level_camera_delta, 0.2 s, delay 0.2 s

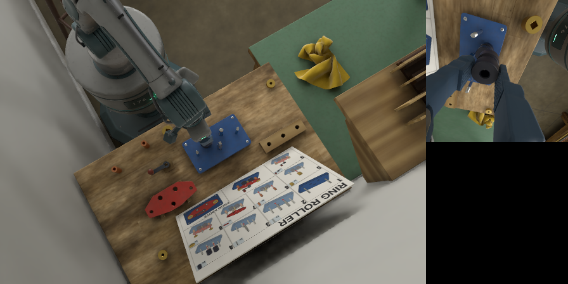R -40 892 204, 9 99 4, -48 1 88, 36. Camera 1033, 0 98 18, 100 0 0

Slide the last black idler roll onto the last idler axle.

R554508517500467500487
